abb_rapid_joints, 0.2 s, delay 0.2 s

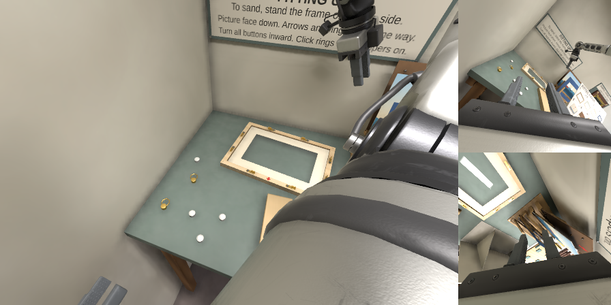R joints 3 125 -40 81 -68 83 -25, 191 -669 290, -41 -18 -89, 2 -98 19, 31. L joints -29 9 -7 124 92 -58 -52, 283 18 151, 35 -94 0, -78 -30 55, 49. Torso joints 485. Base. Head -47 46. Camera 94 -59 539, 47 -51 -72, -73 -68 0
T_ROB_R: MoveAbsJ [2.7,125.0,-40.5,81.1,-67.8,82.5,-25.1], vmax, fine, tool0;
T_ROB_R: g_MoveTo 30.5;
T_ROB_L: MoveAbsJ [-28.7,9.2,-7.3,123.9,91.9,-58.1,-51.8], vmax, fine, tool0;
T_ROB_L: g_MoveTo 48.6;
Set_torso [484.5];
Set_base [0.0,0.0,0.0];
Set_head [-47.3,45.9];

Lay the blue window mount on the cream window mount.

T_ROB_R: MoveAbsJ [20.3,126.3,-59.7,67.0,-63.2,91.4,-63.9], vmax, fine, tool0;
T_ROB_L: MoveAbsJ [-28.8,9.2,-7.3,124.0,91.8,-58.1,-51.8], vmax, fine, tool0;
Set_base [0.1,0.0,0.0];
